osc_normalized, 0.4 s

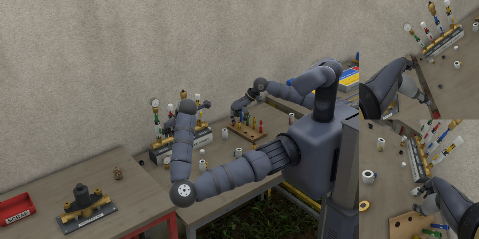R 612 -73 121, 1 2 -100, 57 82 2, 14, tips 15 27 124, 15 67 126, 6 44 74, -10 40 66, -22 40 59. L 437 375 285, 0 0 -100, -100 0 0, 96, tips 15 12 123, 21 -106 124, 4 -106 125, -13 -107 122, -28 -104 102. Base. Camera -756 1034 1173, 75 -42 -50, -53 -85 -8

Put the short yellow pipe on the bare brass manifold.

[0.353, -0.300, -0.048, -0.011, 0.010, -0.012, 0.71, 0.000, 0.000, 0.000, 0.000, 0.000, 0.000, 0.000, 0.000, 0.000, 0.000, 0.000, 0.000, 0.000, 0.000, 0.000, 0.000, 0.000, 0.000, 0.000, 0.000, 0.000, -1.00, 0.000, 0.000, 0.000, 0.000, 0.000, 0.000, 0.000, 0.000, 0.000, 0.000, 0.000, 0.000, 0.000, 0.000, 0.000, 0.000, 0.000, 0.000]
